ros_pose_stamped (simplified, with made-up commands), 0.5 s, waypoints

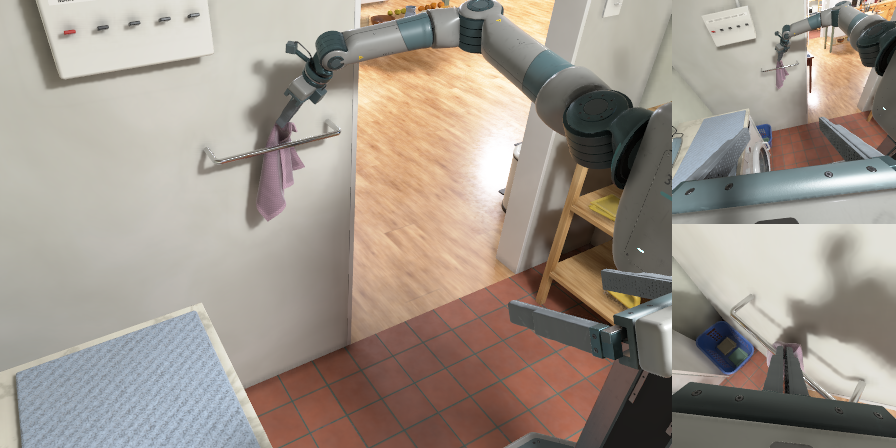R 380 -931 1130, 31 -49 -81, -84 -54 1, 4. L 443 26 1332, -5 -86 -51, -100 7 -3, 128. Camera 891 294 1763, -39 -71 -59, -88 48 0
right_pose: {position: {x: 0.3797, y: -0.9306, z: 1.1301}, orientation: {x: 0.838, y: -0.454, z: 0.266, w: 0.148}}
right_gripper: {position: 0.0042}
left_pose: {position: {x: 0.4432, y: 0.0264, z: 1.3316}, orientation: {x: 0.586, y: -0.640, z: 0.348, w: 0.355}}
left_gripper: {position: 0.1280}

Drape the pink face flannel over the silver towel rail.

right_pose: {position: {x: 0.3793, y: -0.8800, z: 1.0470}, orientation: {x: 0.853, y: -0.437, z: 0.254, w: 0.129}}
right_gripper: {position: 0.0000}
left_pose: {position: {x: 0.4431, y: 0.0266, z: 1.3314}, orientation: {x: 0.586, y: -0.639, z: 0.349, w: 0.355}}
